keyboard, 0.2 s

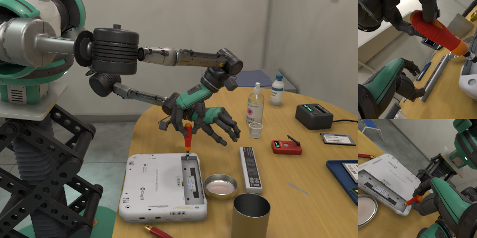R 26 443 845, -2 100 1, -99 -2 -13, 14, tips 15 32 124, 24 58 125, 5 63 125, -10 43 56, -22 42 51. L 153 505 902, 68 69 -25, -47 67 57, 44, tips 15 -17 124, 23 -76 125, 6 -76 125, -10 -40 66, -22 -39 59. Camera 574, 0 43 90, 100 0 0

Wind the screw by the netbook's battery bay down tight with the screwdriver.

R> x13 thumb -1 -4 2 index 0 2 1 middle 0 1 1
